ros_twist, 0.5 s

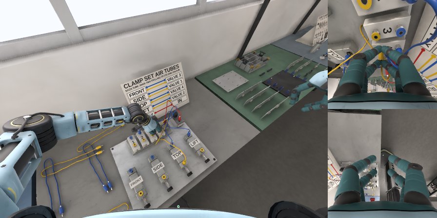R 441 -545 355, -8 12 -99, -83 -56 0, 25, tips 19 -20 131, 19 21 131, -19 20 131, -19 -21 131. L 481 33 103, 19 -36 -91, 93 37 4, 0, tips 19 4 133, 19 -7 134, -19 -10 132, -19 4 131. Base. Head -1 52. Camera 123 -2 734, 62 -1 -79, -1 -100 0

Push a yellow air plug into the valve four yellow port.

right_twist: {linear: {x: 0.002, y: 0.000, z: -0.001}, angular: {x: 0.00, y: 0.00, z: 0.00}}
right_gripper: {position: 0.025}
right_thumb: {thumb_x: 0.000, thumb_y: 0.000, thumb_z: 0.000}
right_index: {index_x: 0.000, index_y: 0.000, index_z: 0.000}
right_middle: {middle_x: 0.000, middle_y: 0.000, middle_z: 0.000}
right_ring: {ring_x: 0.000, ring_y: 0.000, ring_z: 0.000}
left_twist: {linear: {x: 0.002, y: -0.001, z: 0.016}, angular: {x: 0.00, y: 0.00, z: 0.00}}
left_gripper: {position: 0.015}
left_thumb: {thumb_x: 0.000, thumb_y: 0.044, thumb_z: 0.006}
left_index: {index_x: 0.000, index_y: -0.050, index_z: 0.009}
left_middle: {middle_x: 0.000, middle_y: -0.041, middle_z: 0.009}
left_ring: {ring_x: 0.000, ring_y: 0.050, ring_z: 0.009}
cmd_vel: {linear: {x: 0.000, y: 0.000}, angular: {z: 0.000}}
head: {pan: 0.00, tilt: 0.00}
